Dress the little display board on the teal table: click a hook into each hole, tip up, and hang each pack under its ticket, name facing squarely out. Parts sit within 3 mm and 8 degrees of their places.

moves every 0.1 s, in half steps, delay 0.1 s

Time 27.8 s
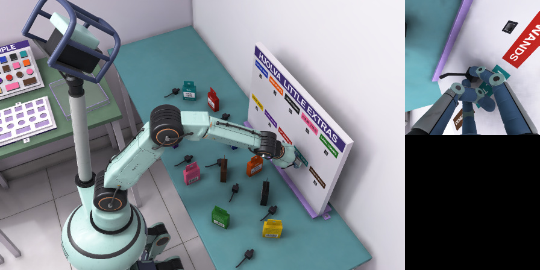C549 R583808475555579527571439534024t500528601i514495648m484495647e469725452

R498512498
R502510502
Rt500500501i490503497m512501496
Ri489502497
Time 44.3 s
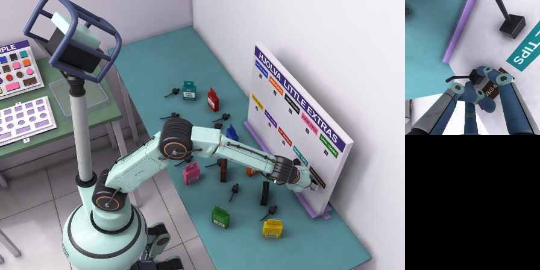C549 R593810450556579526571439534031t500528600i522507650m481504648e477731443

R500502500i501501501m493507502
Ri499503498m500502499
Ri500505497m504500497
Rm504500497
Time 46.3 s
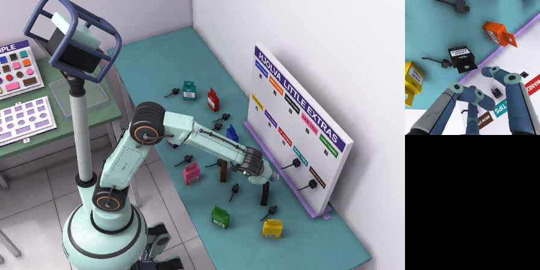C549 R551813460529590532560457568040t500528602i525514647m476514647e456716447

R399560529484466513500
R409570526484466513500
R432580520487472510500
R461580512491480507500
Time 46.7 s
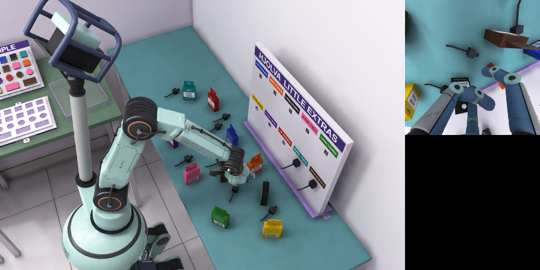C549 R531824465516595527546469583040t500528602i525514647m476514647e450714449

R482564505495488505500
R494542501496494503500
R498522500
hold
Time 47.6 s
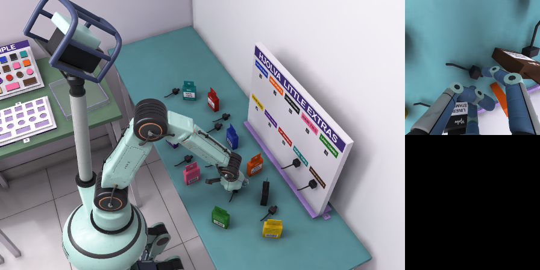C549 R526839467510597524538474589040t500528602i525514647m476514647e457717451

R506532501
R504534499
R500528500
R500518500
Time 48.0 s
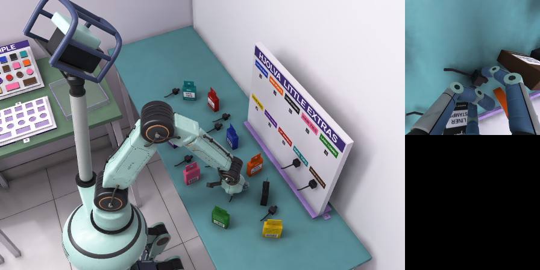C549 R527846467509597524537475589040t500528602i525514647m476514647e462720451

hold
hold
R500500500
hold
Ri492496500m508495499
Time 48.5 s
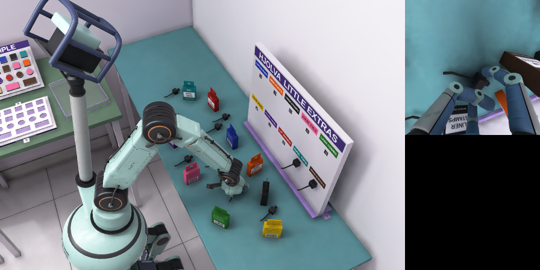C549 R527848467510597524537474589040t500528602i525514647m476514647e463721451

hold
Ri493496500
hold
Ri494497498m505498499
Ri492496497m507498499
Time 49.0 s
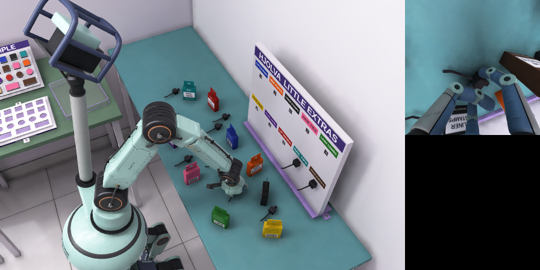C549 R527848467510597524537474589032t500528602i519511648m481510647e463721451

Ri490496496m509498499
Ri488496495m511498498
Ri487497495m512498497
Ri485498494m513498495
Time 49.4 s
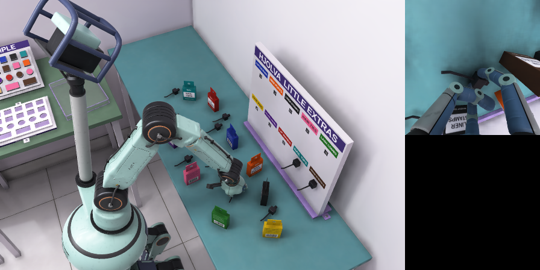C549 R527848467510597524537474589030t500528602i518509647m482509648e463721451

hold
hold
R504494501
R508486503
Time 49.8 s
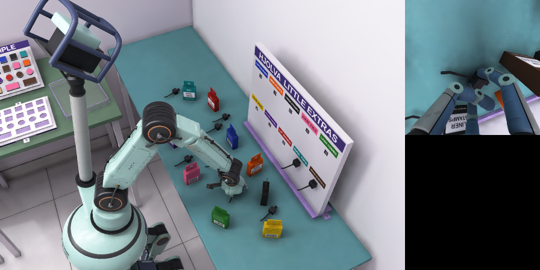C549 R527848467510597524537474589029t500528602i518508647m482509648e463721451

R515472508500502500500
R520456515502508500500
R523432533502518498500
R518414554502528498500
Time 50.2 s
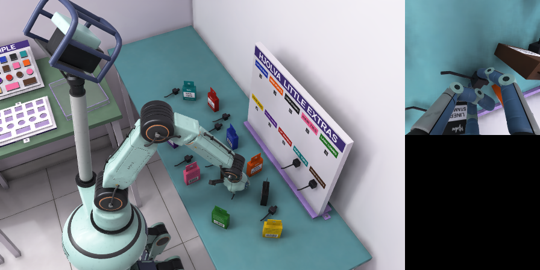C549 R530842469510597524539474588029t500528602i518508647m482509648e461719451

R506410580502534500500
R497418600502538500500
R500430611502538500500
R513442617504538497500
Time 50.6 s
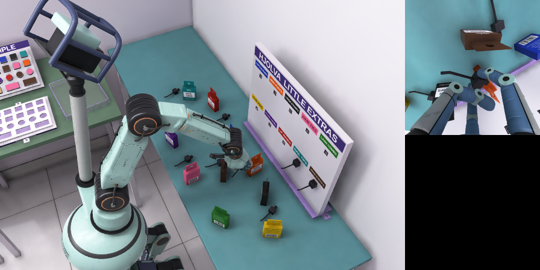C549 R532823485517596521559473576029t500528602i518508647m482509648e450714454

R534454618504538497500
R551464614504540499500
R569478595504538499500
R577488571502534498500
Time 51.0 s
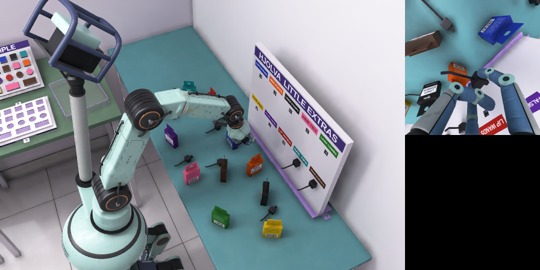C549 R538813510524596517577471556029t500528602i518508647m482509648e453717462

R565496545502522498500
R544500526502512498500
R522500509
hold
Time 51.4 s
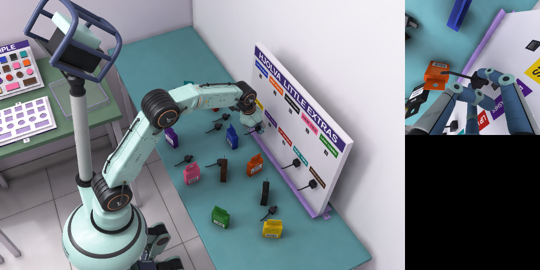C549 R551811520527596513586470542029t500528602i518508647m482509648e463726470

hold
hold
hold
R509498505500502498500
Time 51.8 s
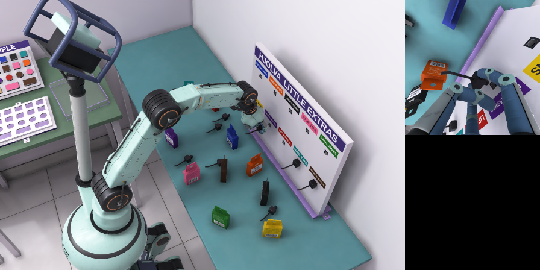C549 R553811521528595513586470541029t500528602i518508647m482509648e463726470

R515498508498504498500
R518500512498504498500
R518500512498504498500
R516500510
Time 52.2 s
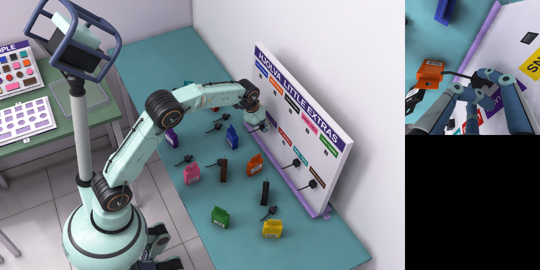C549 R555811522529595511586469540029t500528602i518508647m482509648e465728472

R515500508500502500500
R513500506
R511500504
R507500503
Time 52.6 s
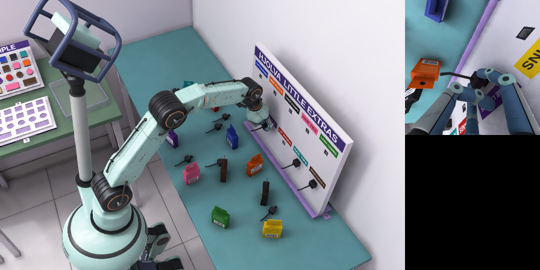C549 R559811524529595510587469538029t500528602i517508647m482508648e468730473

hold
hold
hold
R500500500503500493500
R500502500506500485500
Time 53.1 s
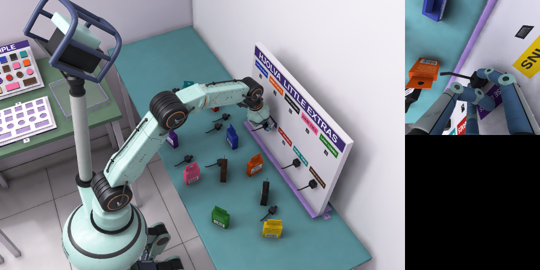C549 R559811524529595510587469538029t500528602i517508647m482508648e468731474

R500502500509500478500
R500502500512500472500
R500502498512500470500
R500502498512498470500
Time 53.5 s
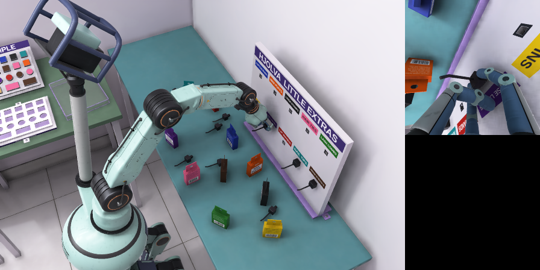C549 R560812525543589516581454536029t500528602i517508647m482508648e463726471

R502500502511498478500
R503498504506500487500
R502500502503500493500
hold
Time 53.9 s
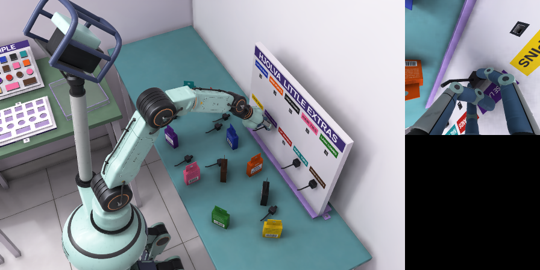C549 R561812525556580522572439533029t500528602i517507646m482508648e459723469

hold
hold
R500498500i509505500m492505500
Ri508505499m491505499
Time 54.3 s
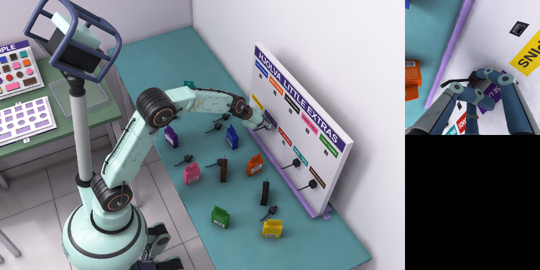C549 R561812525557579523572438533028t500528602i517507646m481508648e459723469

Ri508505498m491505499
Ri507505500m493505500
Ri502503501m499502500
Ri500502502m502501500
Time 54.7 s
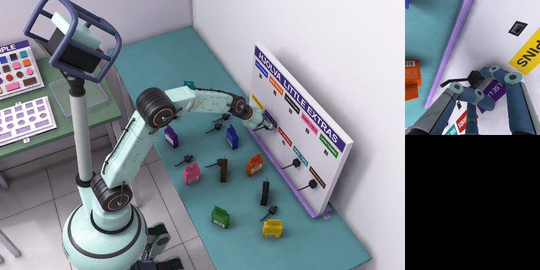C549 R561811525557579523572438533040t500528602i524511645m473512647e459722469

Ri498500501m503500500
hold
Ri499500500m502500500
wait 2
R495498497500498502500
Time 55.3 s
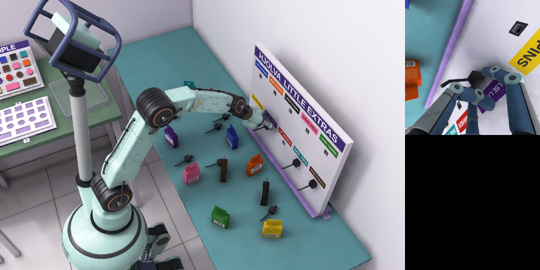C549 R561812525557579523572438533041t500528602i525514647m475514647e459722469

R489494494502496502500
R487492492
R489492492504496499500
R493496495
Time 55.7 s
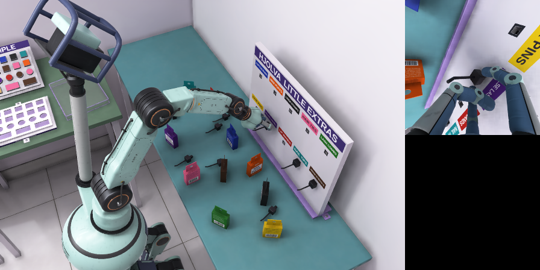C549 R559810524556579525571438533040t500528602i525514647m475514647e458721467

hold
hold
Ri492496500m508496500
Ri492496501m508496501
Ri492496501m508495501
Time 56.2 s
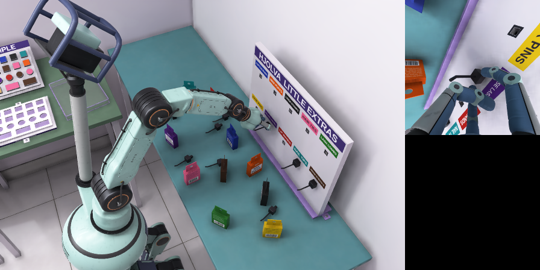C549 R558810524556578527571438533036t500528602i522512647m479512647e457720466

Ri492495501m508495501
Ri492495501m508495501
Ri492496500m509496500
Ri490496500m511496499
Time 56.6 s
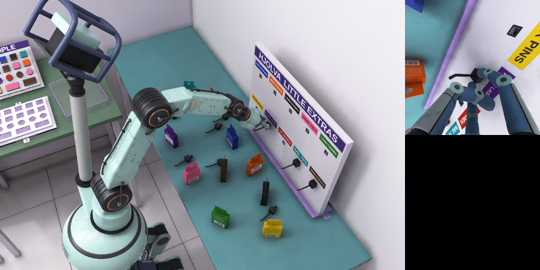C549 R558809523556578527571438533028t500528602i517509650m483508650e457720466

Ri488496498m512496497
Ri488497497
Rm511498496
hold
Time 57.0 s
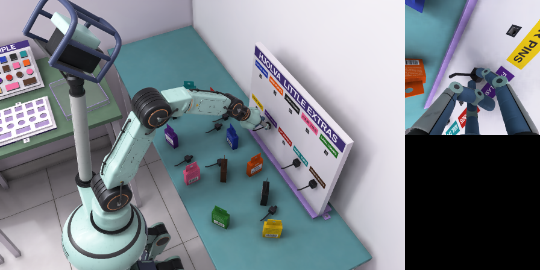C549 R558809523557578527571437533026t500528602i516507652m484507652e456720466

hold
R507506505
R513506508498500502500
R518506510
R522508511
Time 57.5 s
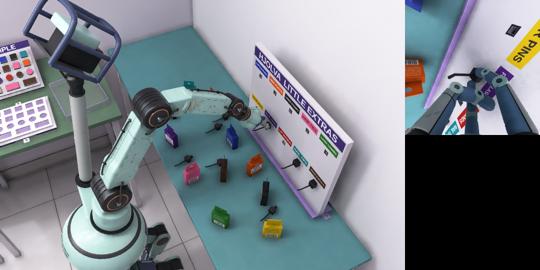C549 R558809524556578527571438533025t500528602i516506651m484506651e457720466

R526508512i491503498m511503497
R528510514i489504498m512504498
R529510516m512506498
R529512516
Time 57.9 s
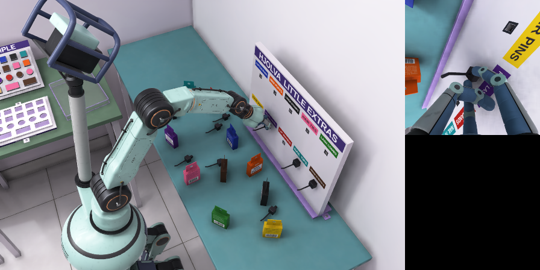C549 R560808525556579526571438534025t500528602i516498649m483498649e459722468

R526514512
R522516511
R513516506
R502518502
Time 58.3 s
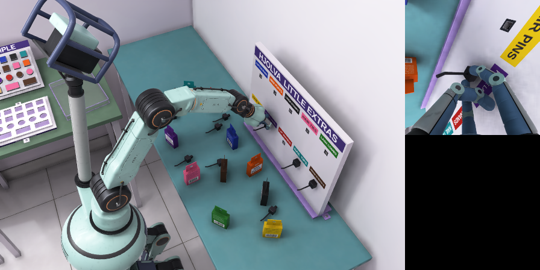C549 R562808526555579526571439534027t500528602i516493648m482494648e460723468

R496518499
R493516497
R498514498
Ri489503497m513503497
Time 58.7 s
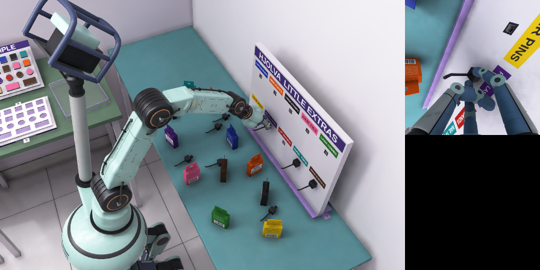C549 R560808524556579526571438534024t500528602i515501650m483502650e458721467

Ri488501497m513501496
Rm514500496
Ri508505500m492505500
hold
Ri508506499m492506499
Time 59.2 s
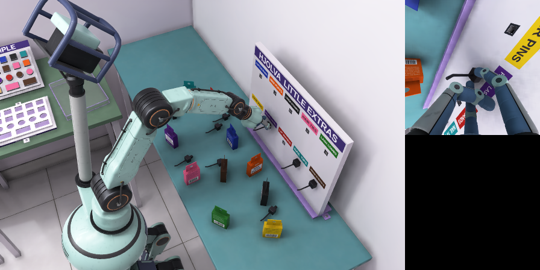C549 R559809524556579526571438534027t500528602i517504650m481505650e457721467

Ri508506499m491507500
Ri505505499m497504499
Ri502504498m500503498
Ri500503498m502502498
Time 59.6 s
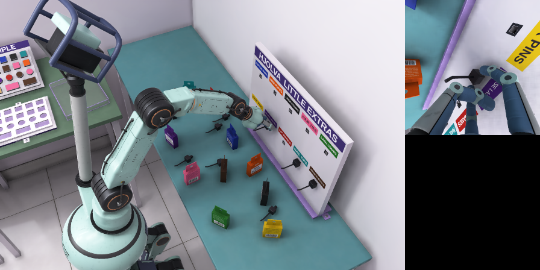C549 R560810524556579526571438534040t500528602i525511649m473511650e458721467

Ri499502498m502502498
Ri500502499
Rm500501499
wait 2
R492492499
R482482499
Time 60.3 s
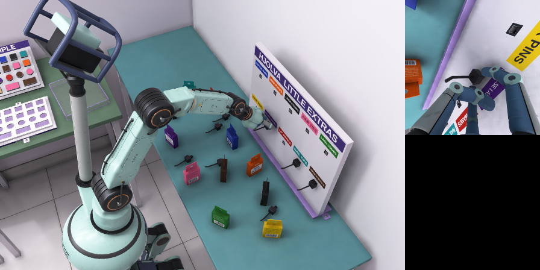C549 R560810525556579526571438534040t500528602i525514647m476514647e458721467

R462478506500500502500
R444480518499498504500
R421488540497496507500
R401496557497494507500
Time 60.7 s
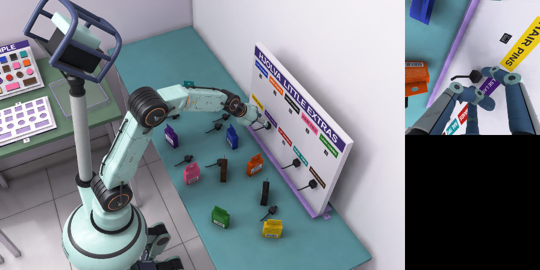C549 R552806526555579526572439534040t500528602i525514647m475514647e453718465

R391502567497492508500
R391506569495492509500
R391510573495492509500
R394514574495494509500
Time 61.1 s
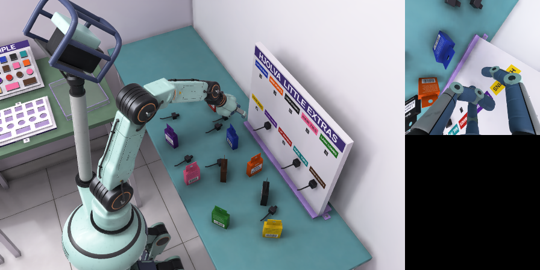C549 R530806540549583527573444540040t500528602i525514647m475514647e445715466

R396514578496494511500
R401516579496492511500
R401518581495492509500
R403520583495492509500
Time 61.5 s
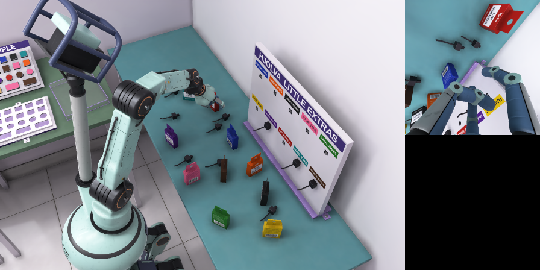C549 R507809557543587526574450545040t500528602i525514647m475514647e442715472

R404522589496492511500
R410524588496492511500
R412526592495492509500
R415528593495492509500
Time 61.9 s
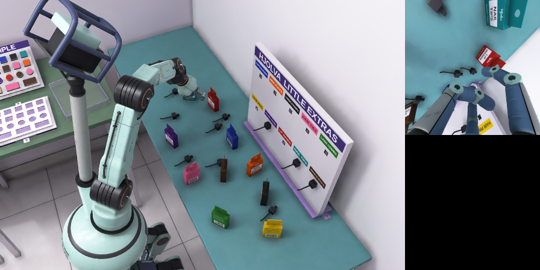C549 R488813573536590524575456550040t500528602i525514647m475514647e440720484

R415530597495490509500
R419532597495490509500
R421538597493492509500
R425546594493492509500
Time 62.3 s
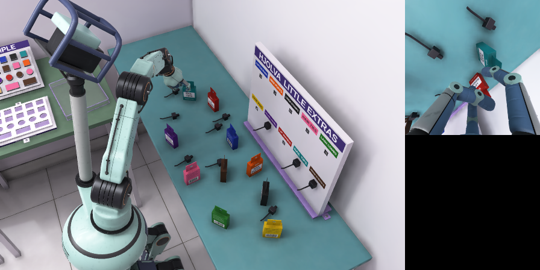C549 R467820596529593522574464557040t500528602i525514647m475514647e436731501

R439558578493490509500
R452568562495490509500
R475560536497494507500
R492544513
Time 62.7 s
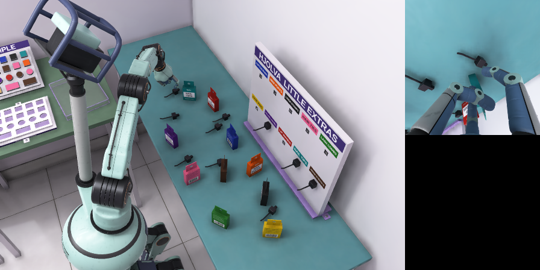C549 R453833613521596518572473564040t500528602i525514647m475514647e431749518

R500522502
hold
hold
hold
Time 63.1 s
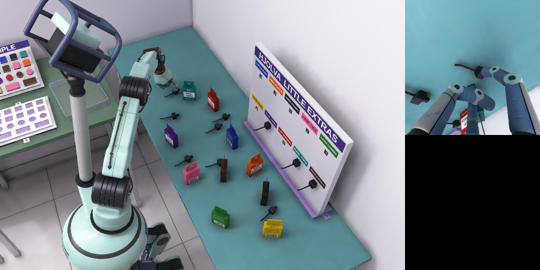C549 R452839615520597517572474565040t500528602i525514647m475514647e431752521

hold
R502492500503500495500
R504486501510500488500
R511492508519500479500
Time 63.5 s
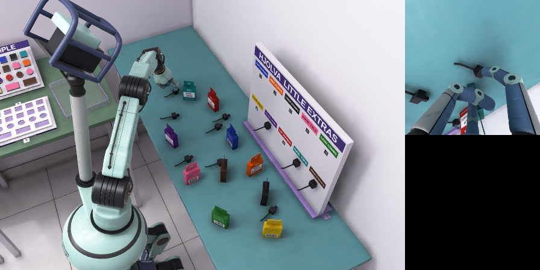C549 R453837615522596519571471564040t500528602i525514647m475514647e431751520

R518506515526502472500
R514518514523502474500
R505520507516500484500
R500514502
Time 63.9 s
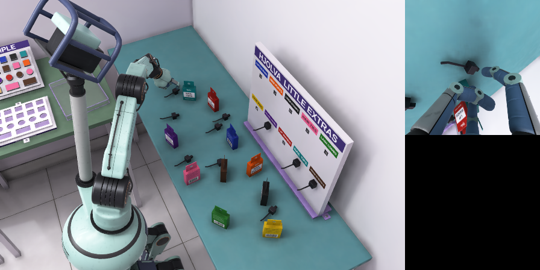C549 R456839618538586533564449557040t500528602i525514647m475514647e429747518

R500506500
hold
hold
hold
R500512500
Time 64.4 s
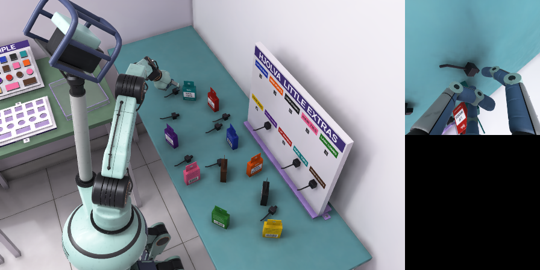C549 R456840618539585535563447556040t500528602i525514647m475514647e429747518

R500526500
R500534500
R500534500
R500528498
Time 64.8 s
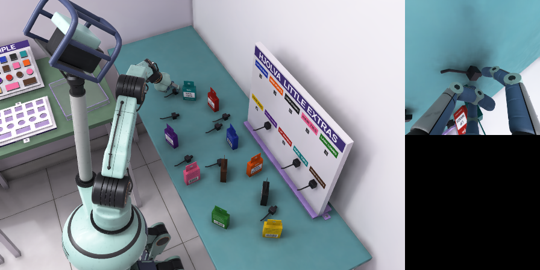C549 R456844618539585535563447556040t500528602i525514647m475514647e429749519

R500520500
R500510500
hold
hold
